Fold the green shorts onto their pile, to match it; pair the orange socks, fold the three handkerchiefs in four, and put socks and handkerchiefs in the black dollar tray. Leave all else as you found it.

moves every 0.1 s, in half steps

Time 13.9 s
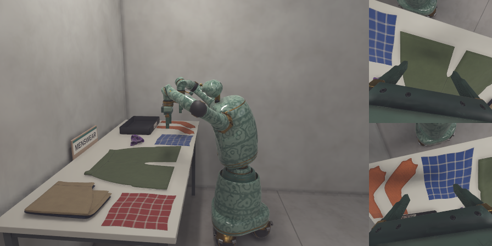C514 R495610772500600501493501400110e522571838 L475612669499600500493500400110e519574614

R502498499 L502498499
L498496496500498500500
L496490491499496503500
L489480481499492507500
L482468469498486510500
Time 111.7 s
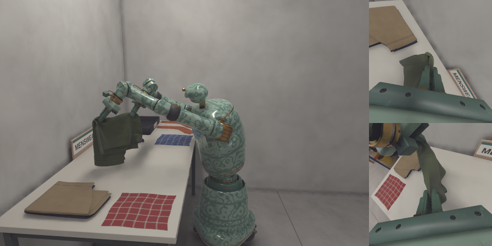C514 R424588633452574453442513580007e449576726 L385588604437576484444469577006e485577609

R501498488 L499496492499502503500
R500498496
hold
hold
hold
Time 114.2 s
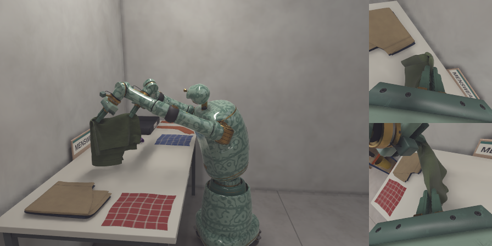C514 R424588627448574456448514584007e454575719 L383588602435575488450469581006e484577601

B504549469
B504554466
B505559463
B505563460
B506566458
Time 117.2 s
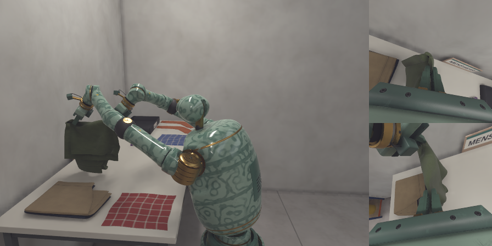C514 R405588586433574495508514599007e484575641 L357588590441576529507469595005e438577530

hold
hold
hold
hold
hold
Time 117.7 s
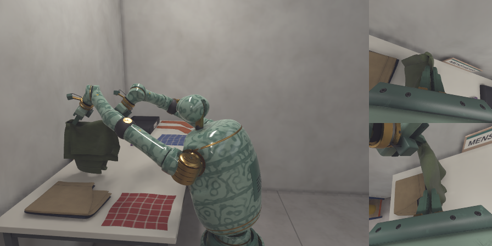C514 R405588586433574495508514599007e484575641 L357588590441576529507469595005e438577530

hold
hold
hold
hold
hold
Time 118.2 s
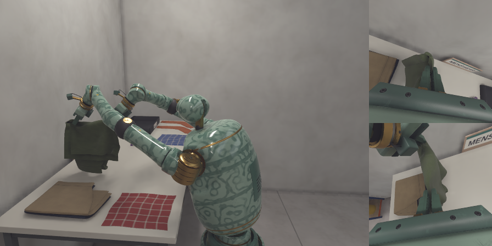C514 R405588586433574495508514599007e484575641 L357588590441576529507469595005e438577530

hold
hold
hold
hold
hold
hold
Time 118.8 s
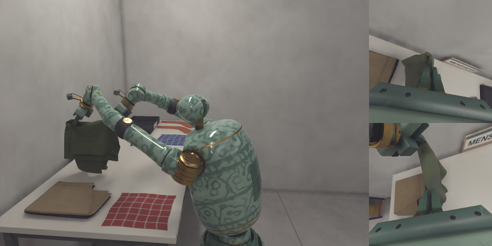C514 R405588586433574495508514599007e484575641 L357588590441576529507469595005e438577530

hold
hold
hold
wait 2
R501498497 L501498497
R502500495 L502500495
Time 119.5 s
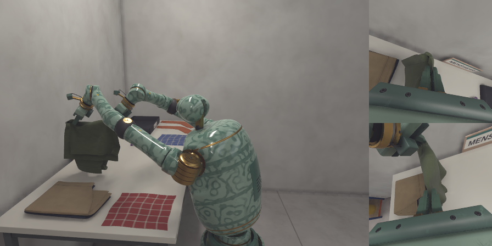C514 R405588586433574495508514599007e484575641 L357588590441576529507469595005e438577530

R500504491 L500504491
R501508487 L498506486
R498510481497500499500 L496510482499502498500
R496512477 L496512477
R496514476 L497514475
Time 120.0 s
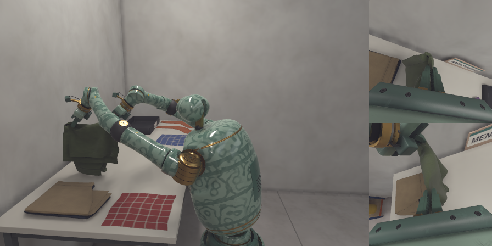C514 R404590582433574494508515599007e482576639 L356590586442576529507470595005e434579524

R497516473499500498500 L497516473502500499500
R496516471 L496518471501500497500
R497516473498498501500 L497518473
R497516473498498501500 L497516473499502498500
R498518472497500499500 L497516473
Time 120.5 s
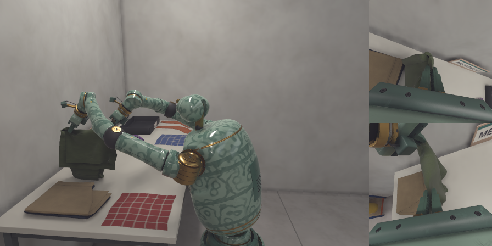C514 R402595576434575493507516598007e479579635 L355595579443577529507469595005e430583514

R498518472 L497518473
R497518473497500499500 L497518473501502497500
R497516475 L497516473
R499518474499498498500 L498518472
R499518474499498498500 L498520472501500497500
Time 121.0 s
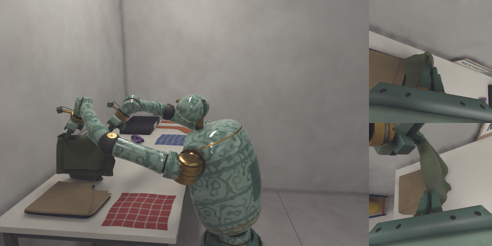C514 R401601569435575492507517598007e477581630 L353601572444577530507469595005e427587505

R498520472 L499520474
R499520474497500499500 L498520477503502497500
R500522476497500497500 L498522477504502498500
R500522476 L499522474504502498500
R500522476499500498500 L499520474504502498500
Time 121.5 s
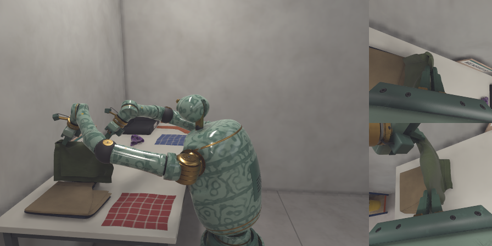C514 R400607562437577490507519598007e474585626 L352607565446578532507466594005e425591497

R499520474499500498500 L500520476503502497500
R499520474497500497500 L500520476503502497500e500508471
R501518473 L500518476503500497500
R501514473497498499500 L499514474505500498500
R501512473497498499500 L500514471
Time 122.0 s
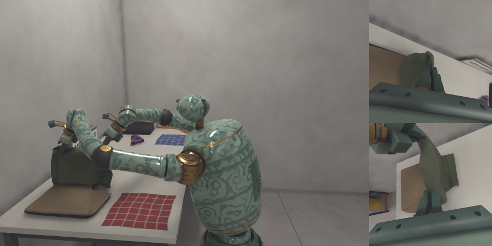C514 R400612555438578488507520598007e473587620 L352612559449578535506463593005e425594489

R498510472 L500510471504502498500
R500508471499500498500 L500508471504502498500
R499508470497500499500 L499506470
R499508470 L499506470504500500500
R499506470 L499506468
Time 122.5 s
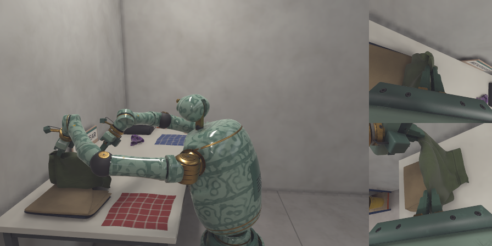C514 R399615547439578486507522597007e472589614 L351615551449578537507460592005e426598482

R500504467498500501500 L500506467504500500500
R500504467497500499500 L500504467
R501502469 L499502470504500500500
R500500471 L498502472
R500498476498500501500 L500500476504500498500
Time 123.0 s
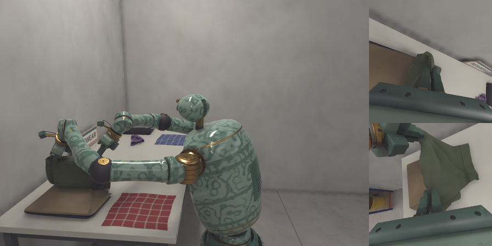C514 R399617539440579485507523597007e471590606 L351617542449576540506457590005e427600474

R500500480 L500500480
R501498487 L501498487
L501498493501500502500
R503496497
L502496499
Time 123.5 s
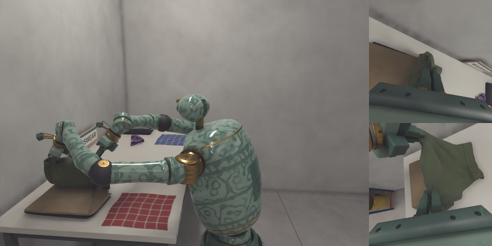C514 R398617536440579485507524597007e471590603 L350617539450576541506456590005e428601472

hold
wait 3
R501498502 L503498501
R502498504 L502498504 B500502500
R503498507 L502498505 B499503500
R503498507 L503498507 B499504500
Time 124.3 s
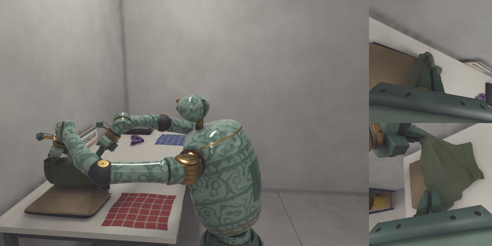C514 R398617536440578485507524597007e471590603 L350617539450576541506456590005e428601472

R504498509 L504496509 B498504500
R503498512 L504496514 B498505500
R504498514 L502498514 B498506500
R503498516 L503496516 B498508501
R504498518 L504498518 B498509501
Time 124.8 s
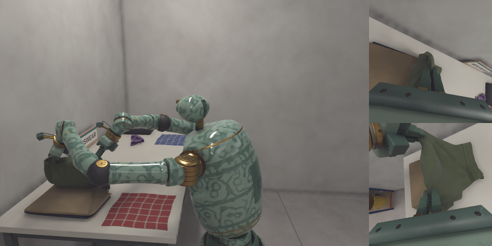C514 R398617536440578485507524597007e471590604 L350617539450576541506456590005e427601471

R504498518 L505498520 B497509500
R504498523 L504498523 B497510500
R504498524 L504496524500502500500 B497511500
R504498524 L504496523 B497512501
R504500524499502498500 L505498526 B496512501
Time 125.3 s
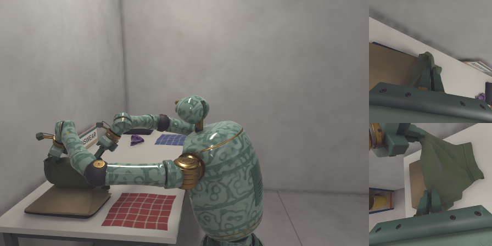C514 R398617536440578485507524597007e470590604 L350617539450576541506456590005e425600469

R506498528 L506498528501500502500 B496513500
R505498531 L505496531e496490520 B496513500
R505498531 L503498531 B496514501
R503498531 L505498531 B496515501
R505498531 L506496532 B495515500
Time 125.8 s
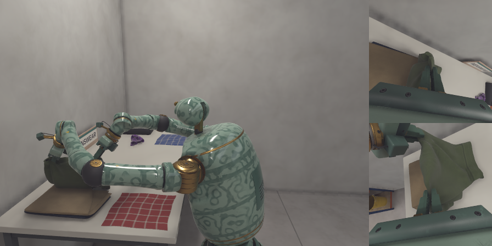C514 R398617536440579485507524597007e470591604 L350617540450576541506456590005e423599467

R506498532 L504496533 B495515500
R506498537 L506496537 B495516501
R505498535e506508532 L505496535 B495517501
R504498533e505510531 L504498533 B495517501
R505496535 L508496536 B495517501
